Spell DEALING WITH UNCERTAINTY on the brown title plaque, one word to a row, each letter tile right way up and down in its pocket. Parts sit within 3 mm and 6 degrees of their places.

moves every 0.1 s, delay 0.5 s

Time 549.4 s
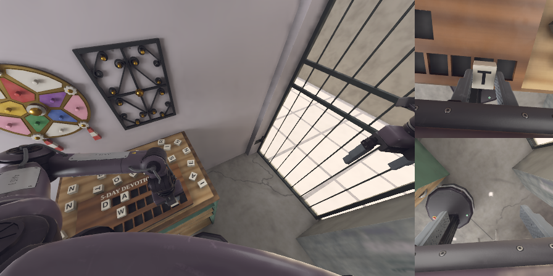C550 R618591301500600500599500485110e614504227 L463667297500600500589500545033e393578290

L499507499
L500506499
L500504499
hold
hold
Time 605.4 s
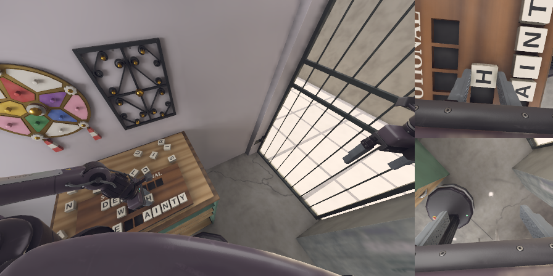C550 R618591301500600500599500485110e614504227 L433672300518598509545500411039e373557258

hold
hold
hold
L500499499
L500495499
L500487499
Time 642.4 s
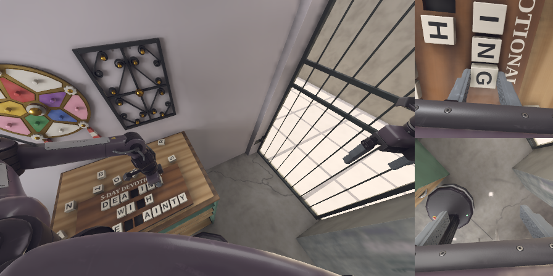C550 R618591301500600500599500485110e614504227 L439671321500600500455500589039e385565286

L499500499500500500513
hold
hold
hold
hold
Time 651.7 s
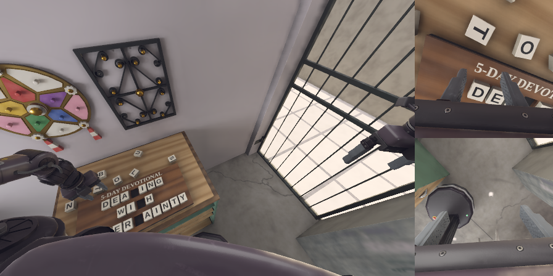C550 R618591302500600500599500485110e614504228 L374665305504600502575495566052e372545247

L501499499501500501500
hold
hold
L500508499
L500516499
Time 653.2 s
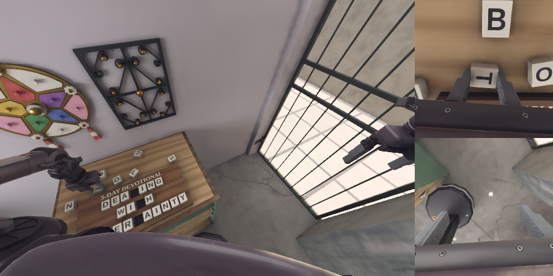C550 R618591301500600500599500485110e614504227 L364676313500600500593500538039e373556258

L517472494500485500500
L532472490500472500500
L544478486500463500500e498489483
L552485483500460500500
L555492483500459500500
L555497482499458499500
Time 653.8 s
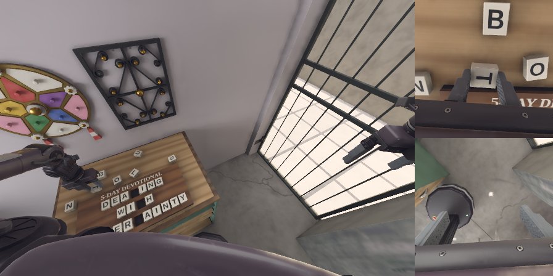C550 R618591301500600500599500485110e615504227 L366670312500600500590500543039e373553256

L555500483500458499500
L555503483500458500500
L552507483500460500500
L547509485500463499500
L536510488500471499500
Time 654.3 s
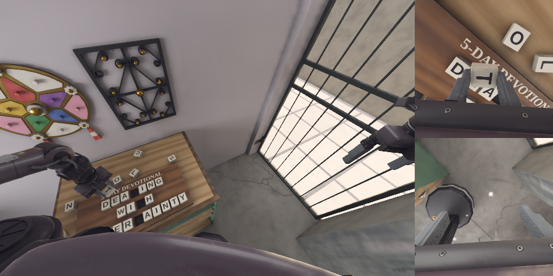C550 R618591302500600500599500485110e614504228 L392661305499600500540500592039e372547248

L524510492500480499500
L512506495500489500500
L503502498500496500500
hold
hold
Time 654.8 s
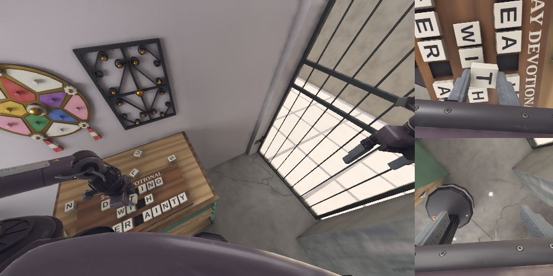C550 R618591302500600500599500485110e614504228 L419665297500600500468500595039e372553255

L499505500
L499511500
L500510499
L500507499
L500507499
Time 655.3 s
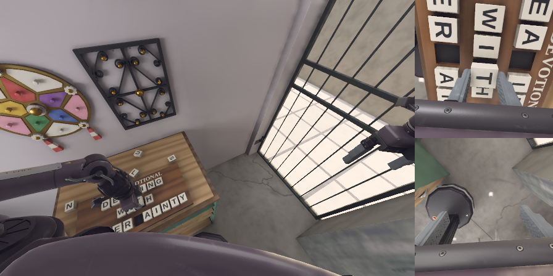C550 R618591301500600500599500485110e614504227 L424667295500600500455500589039e373557259

L500507499
hold
hold
L500500499
hold
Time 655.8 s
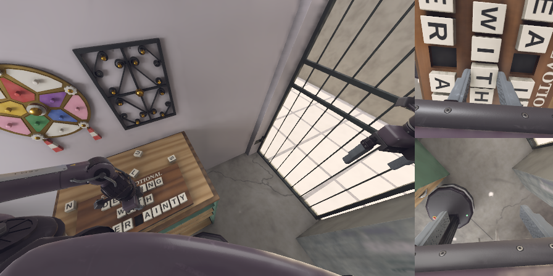C550 R618591301500600500599500485110e614504227 L424672295500600500455500589039e373558260

L500500499500500500513
hold
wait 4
L500498499
L500492499
L498484502500502500500
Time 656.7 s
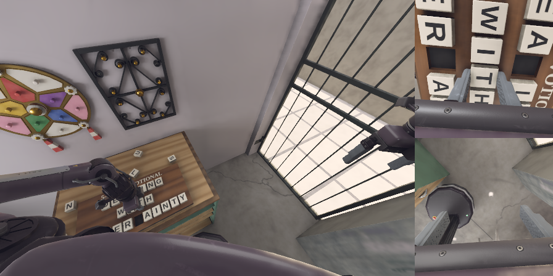C550 R618591301500600500599500485110e614504228 L424673295500600500455500589041e374559261

L492480513500510500500
L485480526500520500500
L479485537500525500500
L476492543500527500500
L475498545500528500500
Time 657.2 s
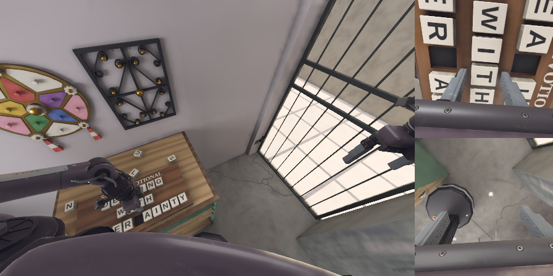C550 R618591301500600500599500485110e614504227 L424671295500600500456500590052e374559261

L476502544501528500500
L477506541501527501500
L479510537500525501500e510511525
L484511528500520500500
L489510519501514500500
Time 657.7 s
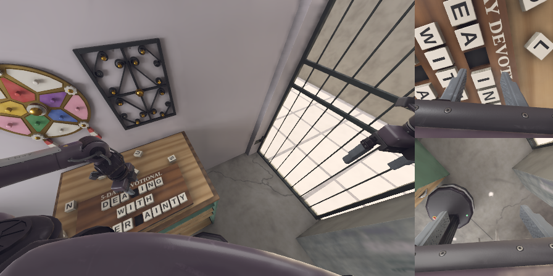C550 R618591302500600500599500485110e614504228 L414663313500600500496500600052e374558261

L495507507501507501500
hold
hold
hold
hold
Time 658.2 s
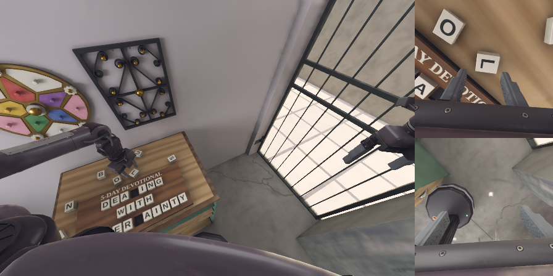C550 R618591301500600500599500485110e614504227 L403668333501600499539500592052e378563272

hold
hold
L501499500
hold
hold
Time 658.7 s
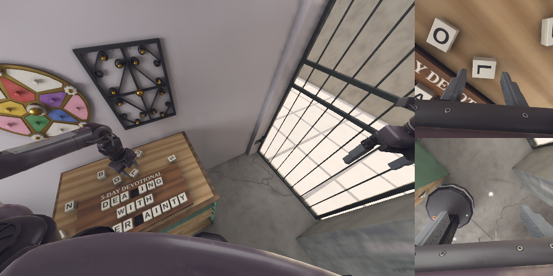C550 R618591301500600500599500485110e614504227 L402669335500600500543500590052e379564274

hold
L499509498
L499517498
L499516498
L500511499500500499477
L500505499
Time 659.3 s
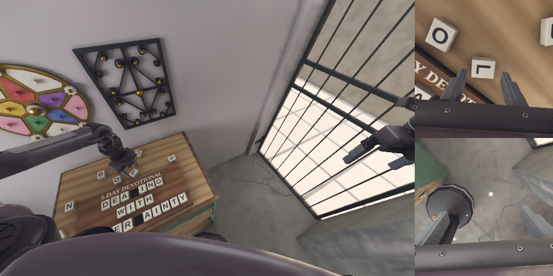C550 R618591301500600500599500485110e614504227 L402669335500600500542500591052e379565274

L501501499500500500500
L500499499
hold
L500499499
L500497499
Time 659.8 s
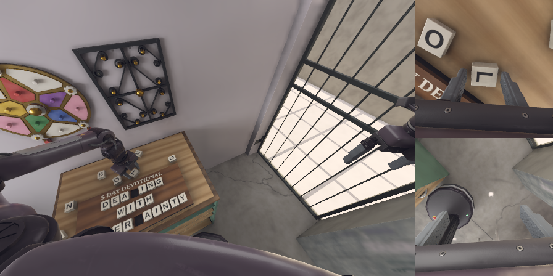C550 R618591301500600500599500485110e614504227 L402676334500600500542500591052e380567275

L500488499
L501477497500497500500
L505472488500486500500
L509473477500475500500
L513481465500468500500
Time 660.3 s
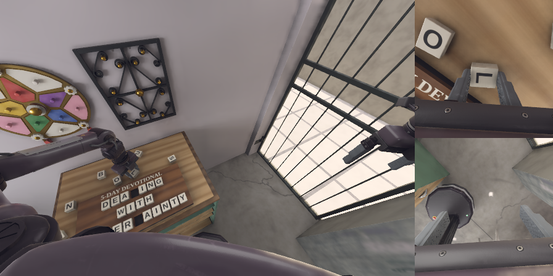C550 R618591301500600500599500485110e614504227 L402676334500600500542500591039e380567275

L515489458500464500500
L516498458500464500500
L515505462500467500500
L511509471499475499500
L507510481499482499500
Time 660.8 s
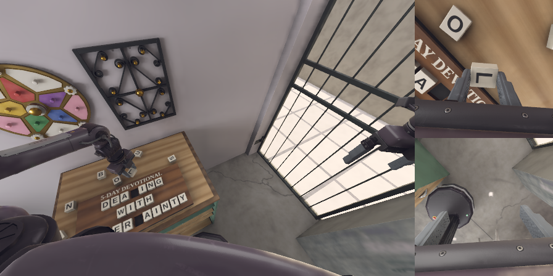C550 R618591301500600500599500485110e614504227 L404665329500600500523500597039e377562269

L503506491500490500500
hold
L500500498
hold
L500500499
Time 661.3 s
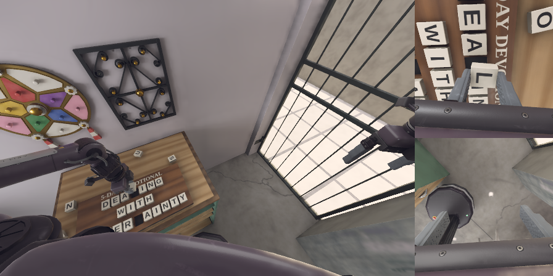C550 R618591302500600500599500485110e614504228 L412665310500600500463500593039e373556260

L500505499
L500511498500501500500
L500511499
L500507500
L500506499
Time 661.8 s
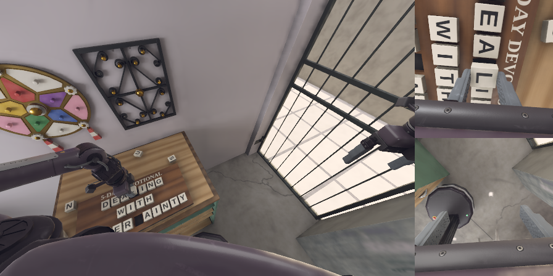C550 R618591301500600500599500485110e614504227 L412667307500600500455500589039e373556259

L500506499
L500504499
hold
hold
L500499499
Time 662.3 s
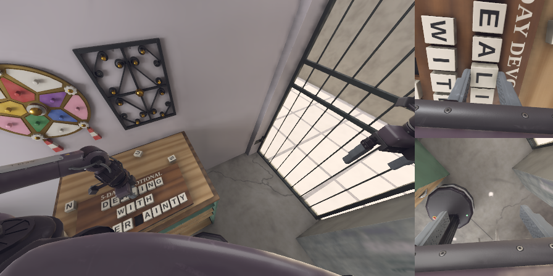C550 R618591301500600500599500485110e614504227 L412671307500600500456500590039e374558261

hold
hold
hold
L500500499500500500513
hold
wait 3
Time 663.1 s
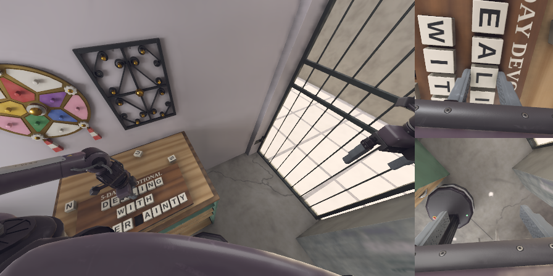C550 R618591301500600500599500485110e614504227 L412673307500600500456500590039e374559261

hold
L500496499
L500489499
L499484505501497500500
L495481521503489499500
L490482536504482499500
L487486546504478498500
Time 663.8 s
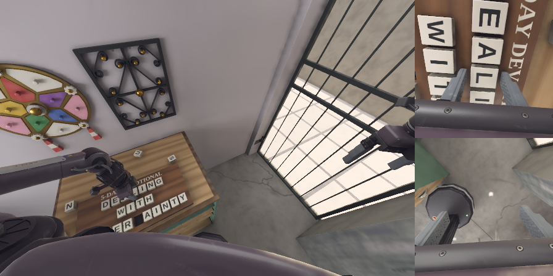C550 R618591301500600500599500485110e614504227 L412673307500600500456500590052e374559261

L487492550504477497500
L486496551505477497500
L486499551505477497500
L486501552505477497500
L486504550505478497500
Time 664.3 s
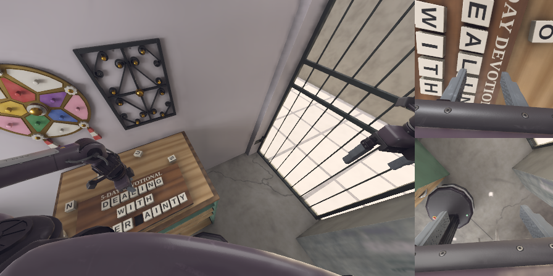C550 R618591301500600500599500485110e614504228 L410665316500600504442497582052e373557261

L487507547505479496500
L489510541505481496500
L492510530504485498500e514510520
L495508517502491499500
L498503507501496499500
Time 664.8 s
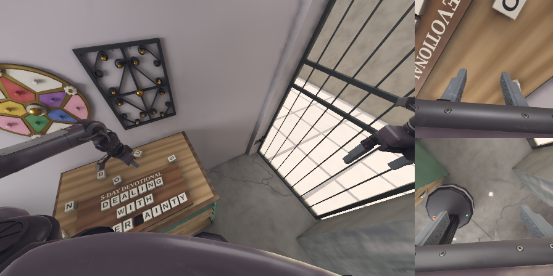C550 R618591301500600500599500485110e614504227 L402664345503599513413497548052e378564272

hold
hold
hold
hold
L500509501
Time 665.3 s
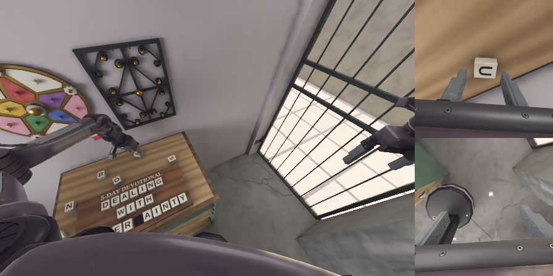C550 R618591301500600500599500485110e614504227 L397669364504598520402500519052e385571282

L500517503
L501516502
L501510501501500501477
L500504500
L501500499500500500500
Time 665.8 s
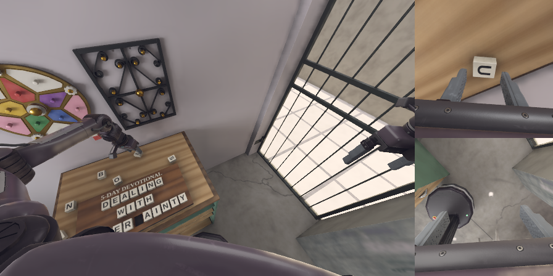C550 R618591301500600500599500485110e614504227 L396669365504598520402500518052e385571283

hold
L500499499
hold
L500497499
L500488499
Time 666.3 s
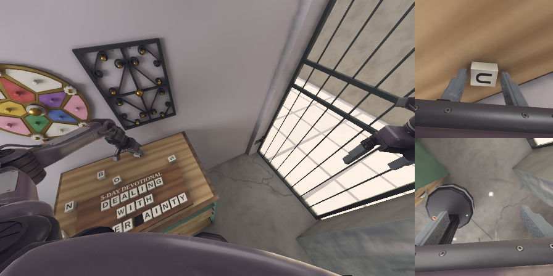C550 R618591301500600500599500485110e614504227 L396676366503598521402499518052e388575285

L500477496
L498474479500505500500
L494476459499511500500
L492481446499514500500
L492486440499514500500
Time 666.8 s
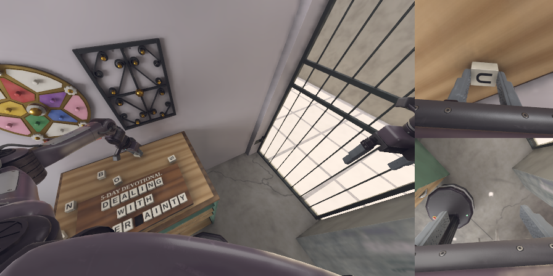C550 R618591301500600500599500485110e614504227 L397676366503598520402500518039e388575285

L492491437499514500500
L492494438499515500500
L492496438499515500500
L492497437499515499500e497469462
L492498436500515499500e501470463
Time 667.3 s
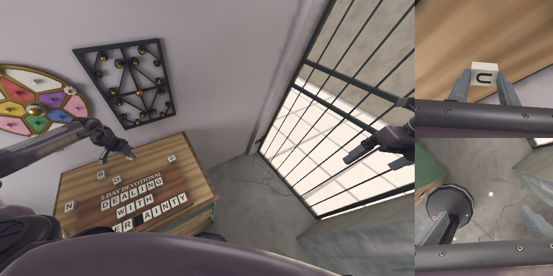C550 R618591301500600500599500485110e614504227 L394664351505598519405499531039e378565271

L492499438500515500500e504470467
L491501437500515500500e507471473
L491502437500514499500e509473476
L492503438500514499500
L492505439500515499500
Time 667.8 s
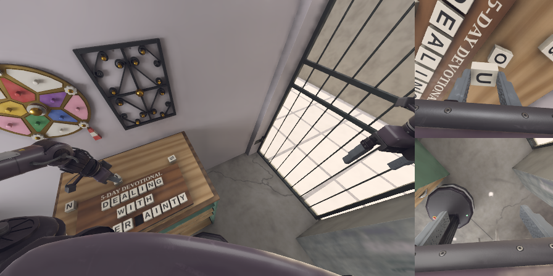C550 R618591301500600500599500485110e614504227 L390661317510598515417500556039e372546248

L492506441500514499500
L492508445501513499500
L493508457501510500500
L495508471500507500500
L498505485e499502498
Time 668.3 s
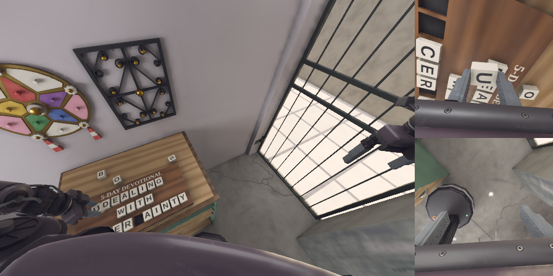C550 R618591302500600500599500485110e614504228 L385662283515598512436500577039e376530233

L500501495500501500500
hold
hold
L501506499
L501511499
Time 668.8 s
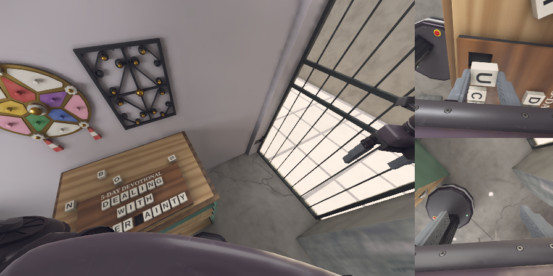C550 R618591302500600500599500485110e614504228 L382666258519598510454500589039e378525232

L500510500
L500508499
L500507499
L501506499
L501503499
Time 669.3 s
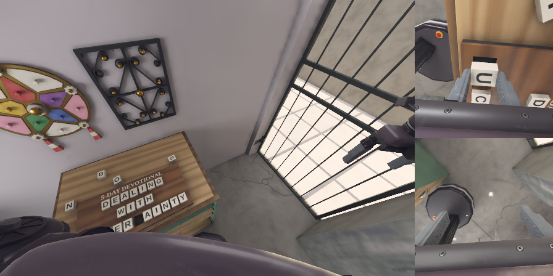C550 R618591302500600500599500485110e614504228 L382667256519598509455500589039e378526231

L500501499
hold
hold
L500500499
hold
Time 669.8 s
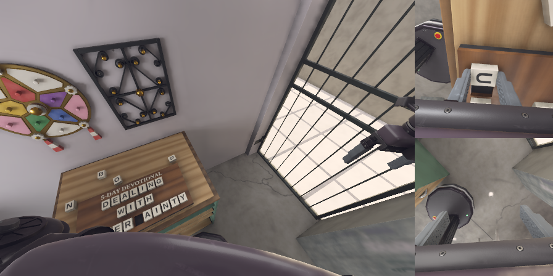C550 R618591302500600500599500485110e614504228 L382672256519598509455500589039e376530234

hold
hold
hold
hold
hold
hold
L500500499500500500513
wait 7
L501497499
L501491500
L497485502500500501500
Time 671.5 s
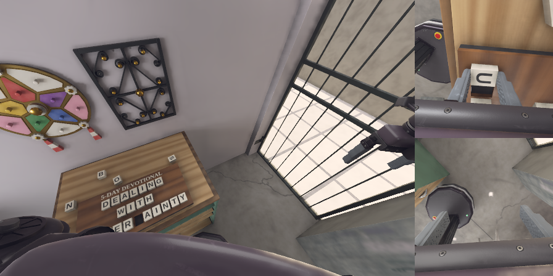C550 R618591302500600500599500485110e614504228 L382672256519598509455500589044e376530234

L485481514498500505500
L472480527496500509500
L463486536495499510500
L458493540494499511500
L457499542494499512500
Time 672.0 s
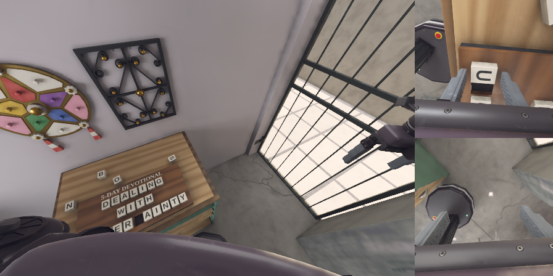C550 R618591302500600500599500485110e614504228 L382670256519598509455500589052e377529233

L457503542494499512500
L460507539494499511500
L464510535495499510500
L473512526496499508500
L483511516497500506500
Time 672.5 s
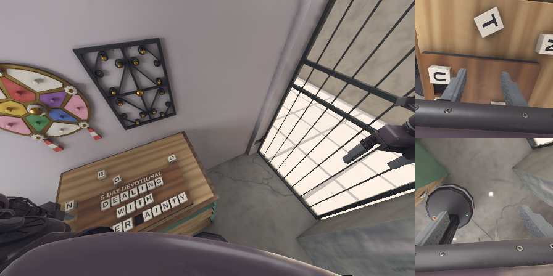C550 R618591302500600500599500485110e614504228 L363663274501600501454500589052e377527236

L492506506
L498501500500500502500
hold
hold
L501499500
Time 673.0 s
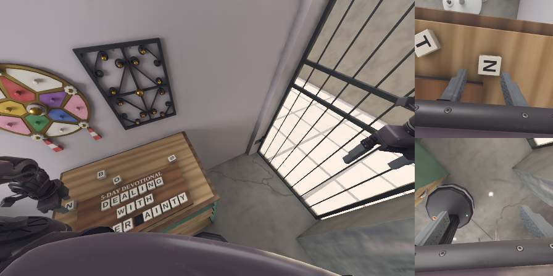C550 R618591301500600500599500485110e615504227 L345668292484598490452501588052e373543250

hold
L500505499
L498513497
L498516497
L498512498501500500500
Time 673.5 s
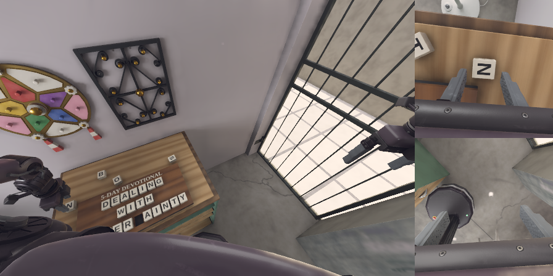C550 R618591301500600500599500485110e614504228 L343669293482598490452500588052e372546252

L499507499
L500502498
hold
L501498499500500500477
hold
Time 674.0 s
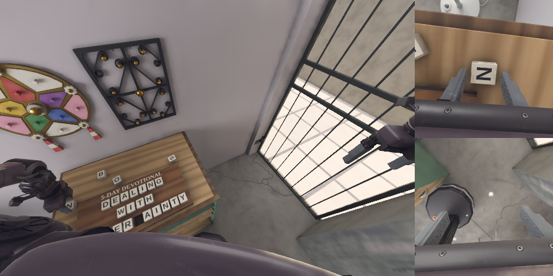C550 R618591302500600500599500485110e614504228 L342675293482598490453500588052e372549254

hold
hold
hold
hold
hold
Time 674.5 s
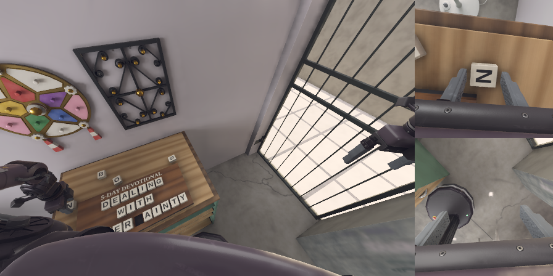C550 R618591301500600500599500485110e614504228 L342676293482598490452500588052e372550254

L501492499
L501481499
L508473493
L521471485
L532475478500501500500e503473479
L540483473e504476479
L544490470e504481481
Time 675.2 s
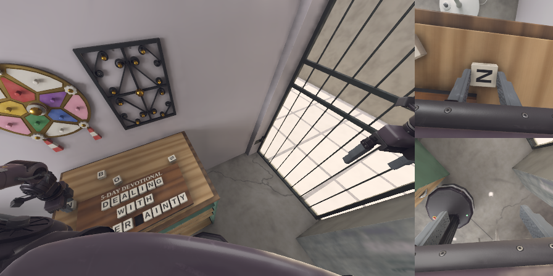C550 R618591301500600500599500485110e615504227 L342675293482598490453500588039e373550254

L545495469e505482487
L545499469500501500500e504488490
L545502469e503492494
L543504471e501496498
L541508471499501499500
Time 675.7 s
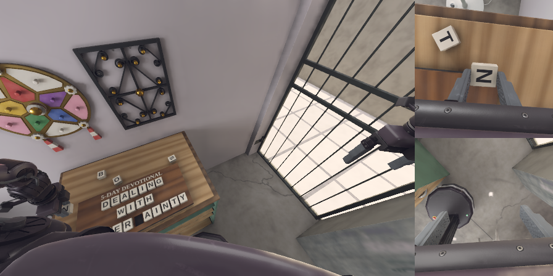C550 R618591301500600500599500485110e614504228 L355662285481598491453499588039e374536244

L533510477
L523511483
L513508490
hold
L501501499
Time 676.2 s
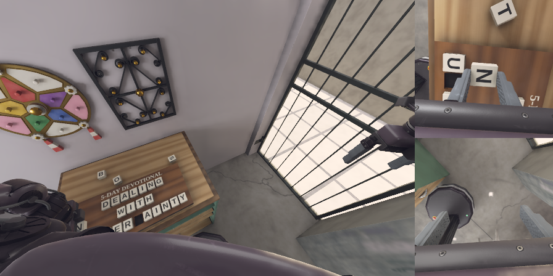C550 R618591302500600500599500485110e614504228 L379662268481598491454499589039e376530239

hold
hold
L500503499
L500508500501501500500
L501510500
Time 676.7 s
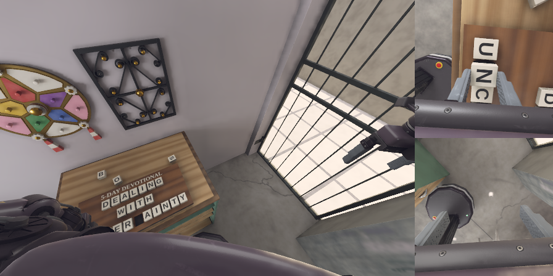C550 R618591302500600500599500485110e614504228 L391666260482598490455500589039e374533242

L501509499
L500507499
L500506499
L500505499
hold
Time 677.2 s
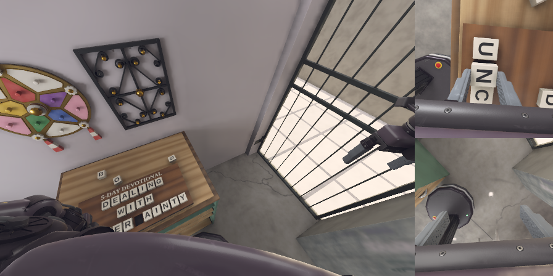C550 R618591302500600500599500485110e614504228 L391668261482598491456500590039e374534243

hold
L500500499500500500513
hold
hold
hold
